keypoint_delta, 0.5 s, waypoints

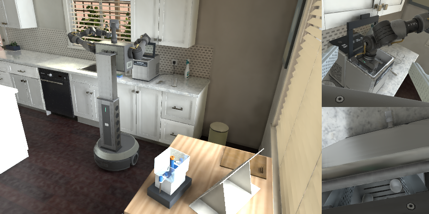R -269 747 2946, -9 100 4, 40 -1 92, 60. L -535 401 2897, 97 21 15, 16 0 -99, 110. Base. Camera 1016, 2 42 91, 100 -4 0

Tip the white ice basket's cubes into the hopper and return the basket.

R500484500506500513495500485 L500500500
